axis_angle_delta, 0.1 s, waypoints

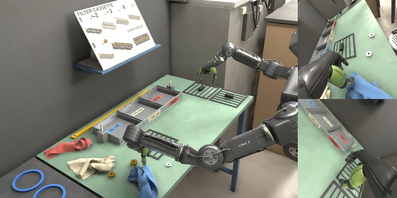R 561 -304 145, 0 0 -100, 99 16 0, 60, tips 15 9 124, 24 84 125, 6 84 125, -10 40 66, -21 39 60. L 563 391 61, 1 0 -100, -28 96 0, 25, tips 15 -19 124, 15 -75 125, 6 -43 74, -10 -40 66, -21 -39 60. Base. Camera -14 1237 915, 48 -74 -48, -85 -52 -5

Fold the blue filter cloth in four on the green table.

right position: 0.0 0.0 0.0; rotation: 0.10 0.11 -0.99 0.6; gripper: 6.0; thumb: 0.0 0.0 0.0; index: 0.0 0.0 0.0; middle: 0.0 0.0 0.0; ring: 0.0 0.0 -0.1; little: -0.1 0.0 0.0
left position: 0.1 0.0 -0.4; rotation: 0.08 -0.52 -0.85 3.9; gripper: 1.7; thumb: 0.1 -0.7 -0.1; index: 0.1 0.7 -0.1; middle: 0.0 0.0 -0.2; ring: 0.0 0.0 -0.2; little: 0.0 0.0 -0.2
